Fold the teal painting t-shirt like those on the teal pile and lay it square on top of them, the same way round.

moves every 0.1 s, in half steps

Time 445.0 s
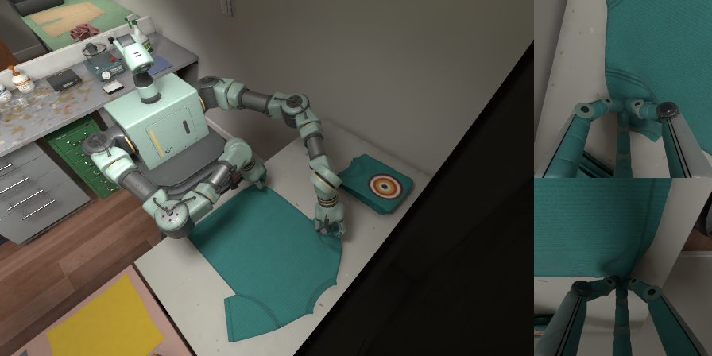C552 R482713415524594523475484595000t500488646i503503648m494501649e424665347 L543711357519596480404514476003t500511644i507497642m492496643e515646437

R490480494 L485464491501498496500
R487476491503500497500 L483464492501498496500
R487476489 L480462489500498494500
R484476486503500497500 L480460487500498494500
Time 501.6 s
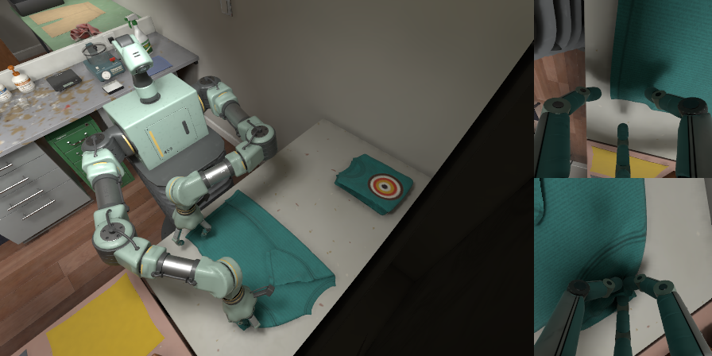C552 R475719293519596480470486406002t500491642i508504642m492505642e397652325 L421712361482598497598517495070t500543646i537478647m463479647e486650406

L498492525518482497500
L498492525518482497500
L498494525518484497500
L498496525518484497500
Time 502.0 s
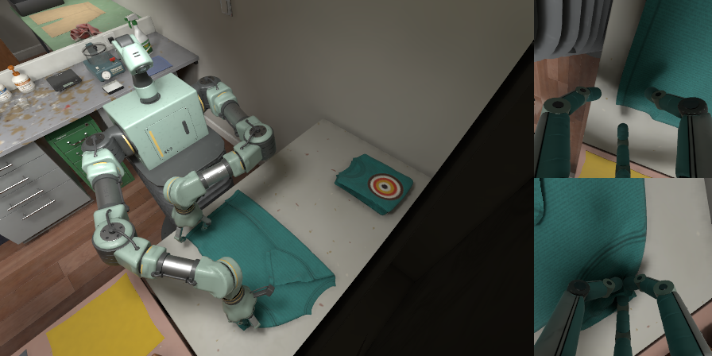C552 R475719293519596480470486406002t500491642i508504642m492505642e397652325 L421711365484599505598516508070t500543646i537478647m463479647e485649405

L498496525516484498500
L498498525514484498500
L498498523514486498500
L500498523512488499500
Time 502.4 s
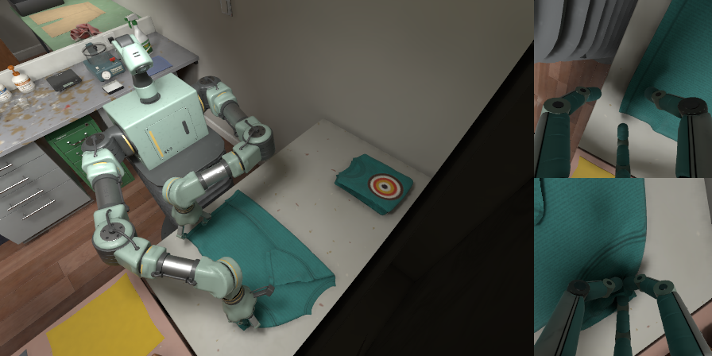C552 R475719293519596480470486406002t500491642i508504642m492505642e397652325 L421711369484598513597513518070t500543646i537478647m463479647e485649405

L499498521510490499500
L498498517508492500500
hold
hold
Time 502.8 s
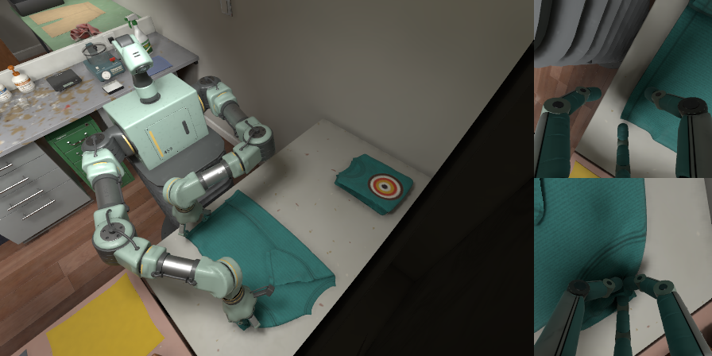C552 R475719293519596480470486406002t500491642i508504642m492505642e397652325 L420711371483597518596512524070t500543646i537478647m463479647e485649405

hold
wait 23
L501498502t500505500i504498500m495497500
L501502502
L502506501
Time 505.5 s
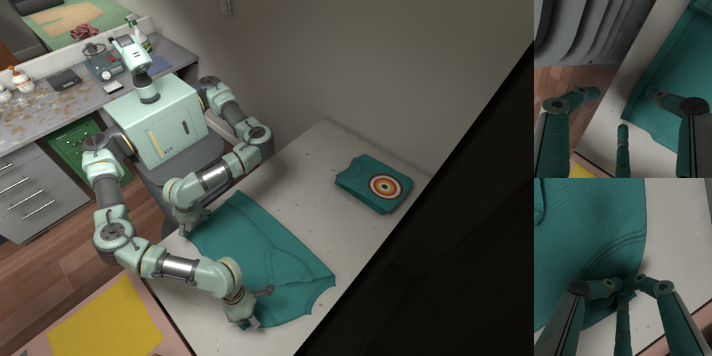C552 R475719293519596480470486406002t500491642i508504642m492505642e397652325 L420711371484597518596512524076t500547646i540477647m460477647e484650405

L503510503i502499500
L505514503
L505516503
L504518501
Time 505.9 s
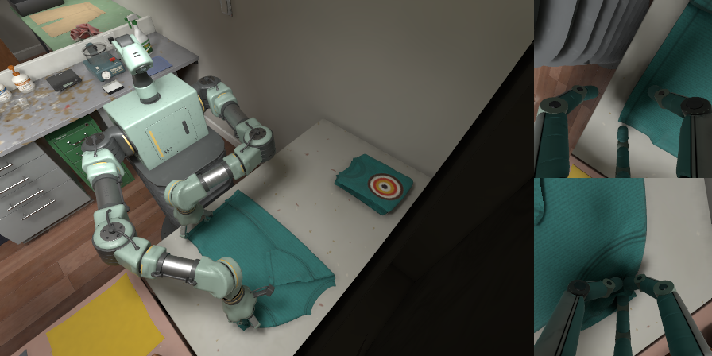C552 R475719293519596480470486406002t500491642i508504642m492505642e397652325 L421714371484597518596512524080t500548646i541476647m459476647e485651405

L504518501
L502516501
L502514501
L502508501
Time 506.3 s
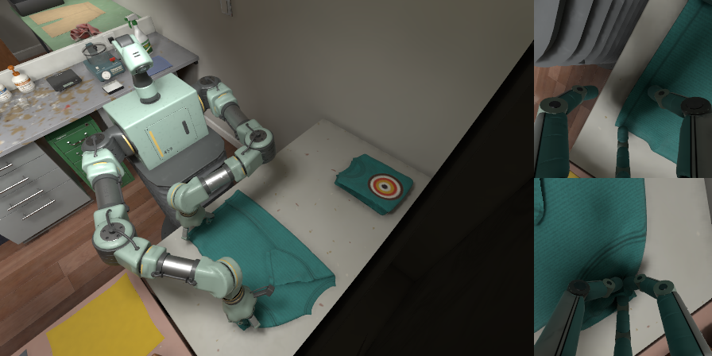C552 R475719293519596480470486406002t500491642i508504642m492505642e397652325 L422717371484597518596512524080t500548646i541476647m459476647e485653405

L502506501
L503502503t500494499i493504499m507504499
R499500502 L505502503t500487498i484509497m516510497
L505502505t500478495i473516492m527517492
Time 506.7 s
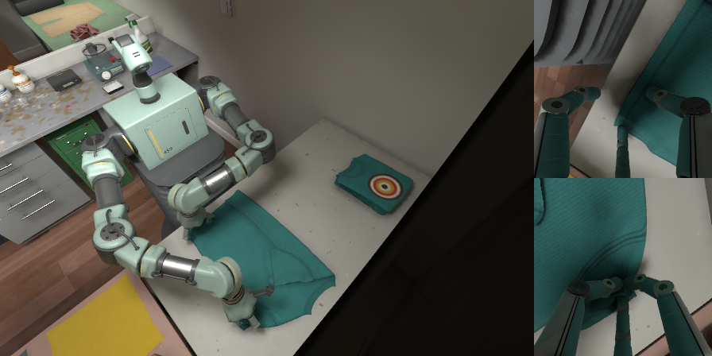C552 R474719293519596480470486406002t500491642i508504642m492505642e397652325 L422718371484597518596512524067t500543646i535480646m465479646e485654405

L505502505t500474493i470517488m530518488
L503500505t500483496i482510494m517510494
L505498505t500494500i495503500m505503500
L505498505t500505503i507496505m493496505
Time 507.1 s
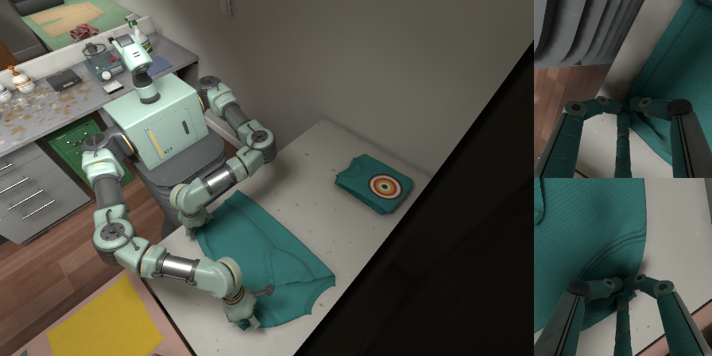C552 R475719293519596480470486406002t500491642i508504642m492505642e397652325 L423718371484597518596512524013t500519641i510494638m489494638e486654406

L505498505t500510505i513492507m487492507
L505500505t500516505i520489507m480488507
L505500505t500505503i511494505m490494505
L505500505t500530503i491506498m509506498
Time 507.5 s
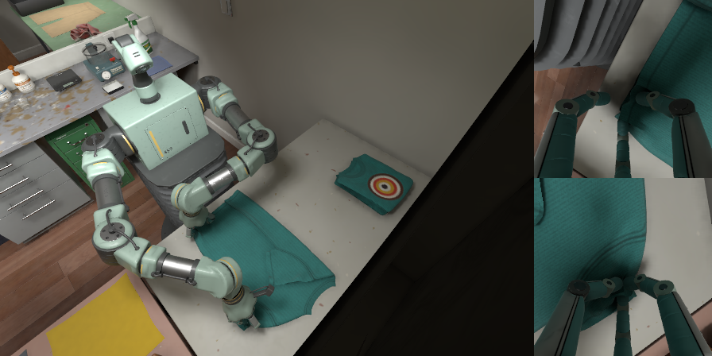C552 R474719293519596480470486406002t500491642i508504642m492505642e397652325 L424718372484597518596512524045t500530645i527484646m474485646e487654406

L507502504t500515503i471517486m528516487
L507502504t500488493i451528471m547528472
L509506504t500483493i465520480m535520480
L507506504t500487496i485506494m515507494
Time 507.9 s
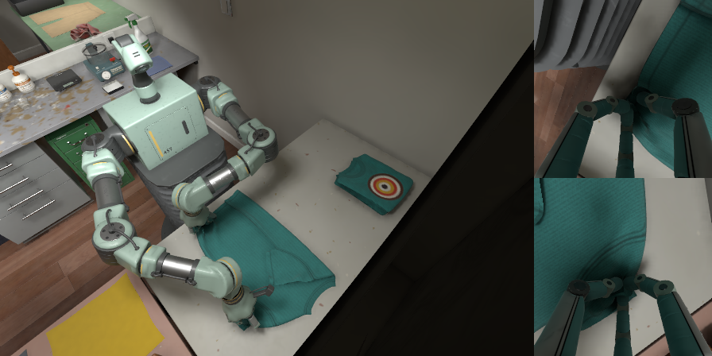C552 R474719293519596480470486406002t500491642i508504642m492505642e397652325 L425718372484597518596511524012t500526642i504507638m495506639e487654406

L505500505t500501502i505488504m496489503
L503498505t500506505i520479507m481480506
L505498505t500502504i518483506m482484506
Lt500503503i515488504m485489504
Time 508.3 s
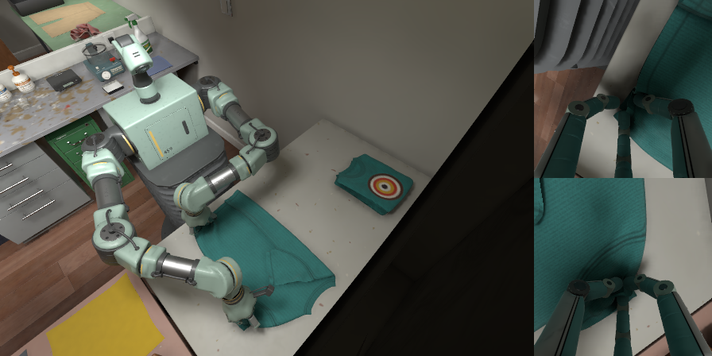C552 R474719293519596480470486406002t500491642i508504642m492505642e397652325 L425718372484597518596512524027t500525645i517491645m483492645e488654407

L507502504t500504503m491493502
Lm493494502
Lt500506503m493495502
Lt500507503m493496502
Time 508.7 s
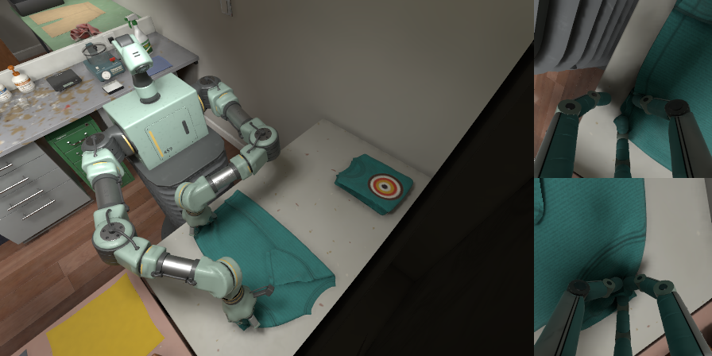C552 R474719293519596480470486406002t500491642i508504642m492505642e397652325 L426718373484597518596512524037t500524646i524486646m477486646e489654407

Lt500508503
Lt500509502m494497502
Lt500509502
Lt500509502
Lt500509502
Lm495498502
Lt500509502m495499502
hold
Lt500503502i499501500m498500501
L501506502t500496499i493504498m506504498
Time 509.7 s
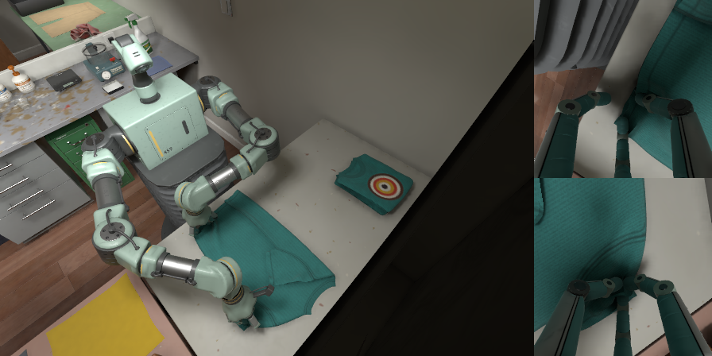C552 R474719293519596480470486406002t500491642i508504642m492505642e397652325 L426718373484597517596512524040t500528646i524486646m476485647e489654407

L502506499t500487495i483510492m516510492
Lt500476490i473516484m528517484
L499504498t500473486i470517478m531518478
L500500500t500481490i480512486m521513485
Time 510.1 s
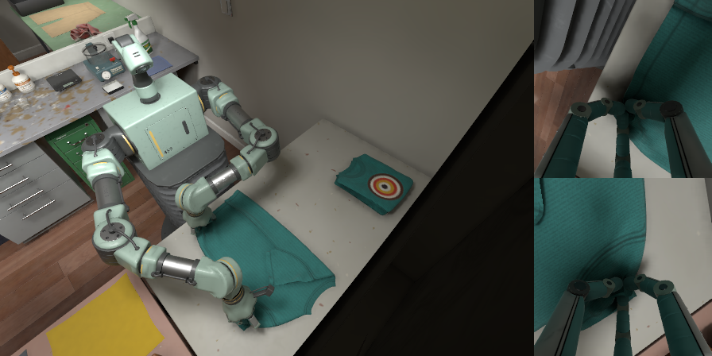C552 R474719293519596480470486406002t500491642i508504642m492505642e397652325 L426719372484597518596512524000t500511640i505497637m495496637e489654407

L502500499t500488494i487507493m513508492
Lt500489495i488507494m512507493
L502500499t500488494i487507493m513508492
Lt500487494i488506495m513507494
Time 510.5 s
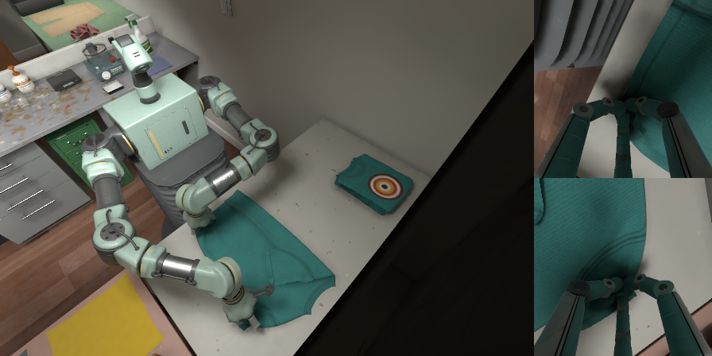C552 R474719293519596480470486406002t500491642i508504642m492505642e397652325 L427719372484597518596512524000t500512643i505498638m494497639e489654407

L502500499t500489496i491504498m509505498
L501500498t500491497i494502500m507503499
Lt500501502i509494506m492495505
L501502498t500498500i504497503m496498502
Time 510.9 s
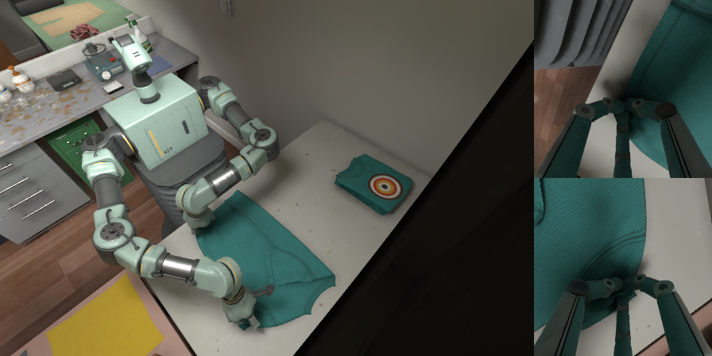C552 R474719293519596480470486406002t500491642i508504642m492505642e397652325 L427719371483597518596512524001t500511644i506497643m494495643e488654407

L502504499t500495499i499500500m501502500
L502504499t500490496i489506493m510507494
L502504499t500484491i481511486m518512487
L501502498t500477485i474515477m526518476
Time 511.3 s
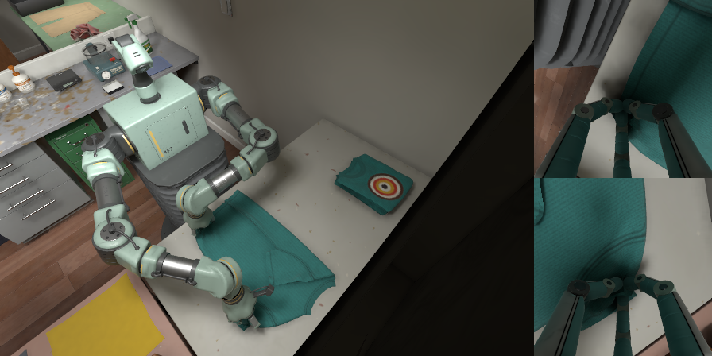C552 R474719293519596480470486406002t500491642i508504642m492505642e397652325 L427719371484597518596512524000t500507644i506495643m493493644e488654407

Lt500477484i474516476m527518475
L501502498t500476483i473517475m528519474
Li473517474
hold
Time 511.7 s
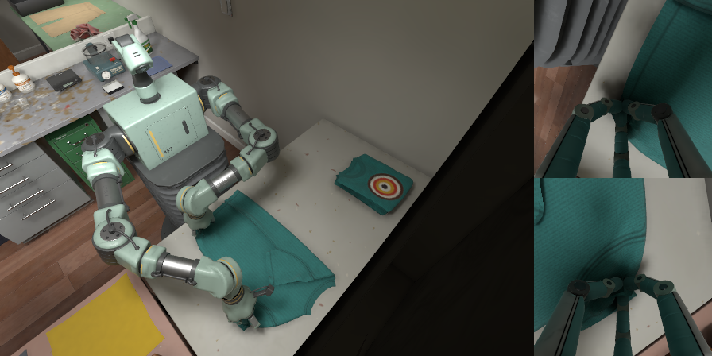C552 R474719293519596480470486406002t500491642i508504642m492505642e397652325 L427719370483597518596512524000t500506643i506495643m494493643e488654407

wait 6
R499498502
R499496502 L501500502
R501492502 L501498502
R501488504 L499494502
R501482504 L499490502
R502478506 L497486503
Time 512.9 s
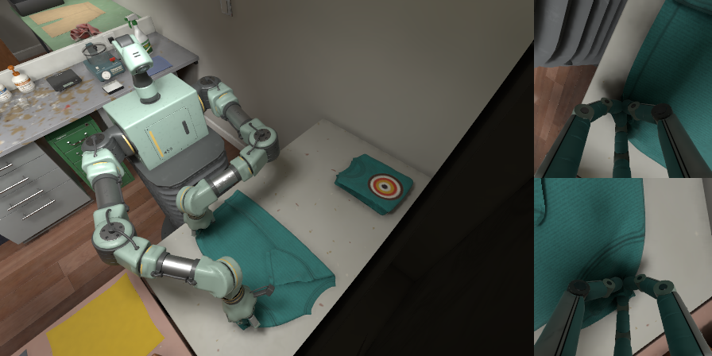C552 R475718293518596480470486406002t500491642i508504642m492505642e397651325 L427719370484597518596512524000t500506643i506495643m494493643e488654407

R502476506 L497482503
R502476506 L497482503
R502476506 L497482503
R502476506 L497484503i473515476
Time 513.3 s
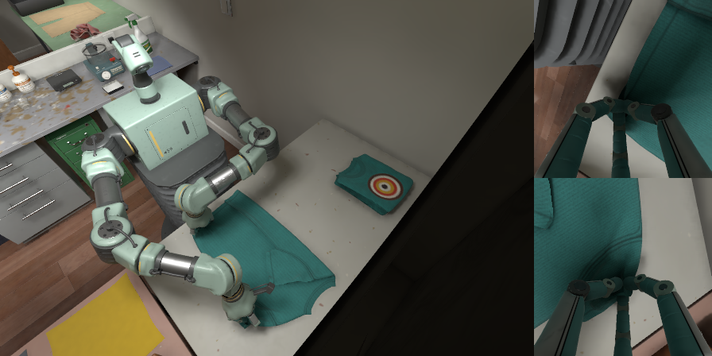C552 R475715293519596480470486406002t500491642i508504642m492505642e397649325 L427716370484597518596512524000t500505643i506499641m498492642e488652407

R502478506 L497484503
R502482506 L499486504
R502486506 L499488504
R501490504
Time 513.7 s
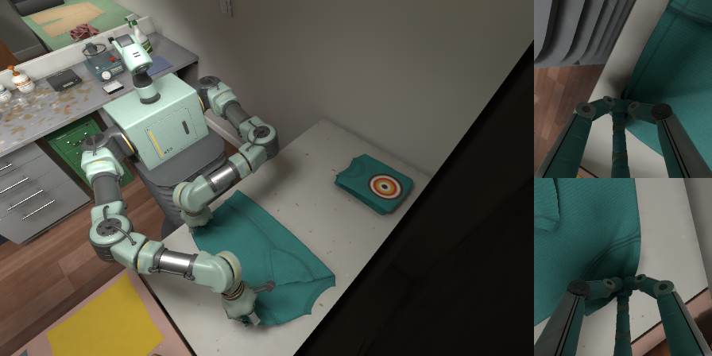C552 R475712293519596480470486406002t500491642i508504642m492505642e397647326 L427714370484597518596512524000t500506644i506500641m500492641e488651407

hold
Lm521520477
Lt500476482
R499496504
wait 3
R499496502
hold
hold
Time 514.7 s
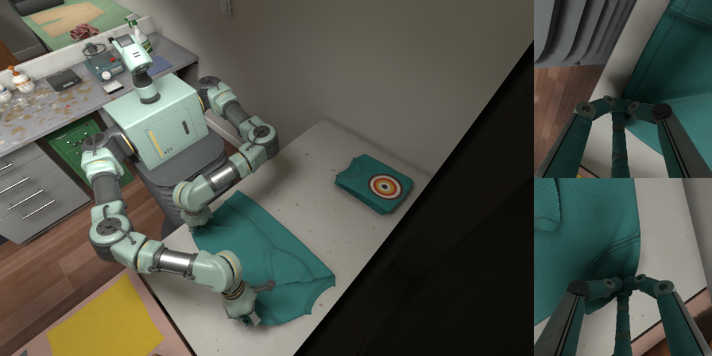C552 R475712293519596480470486406002t500491642i508504642m492505642e397647326 L426714370484597518596512524000t500506644i507500641m501492641e488651407

R501496504
hold
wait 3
R502490508498500501500 L499494504498500501500
R505482511 L500492506495500503500
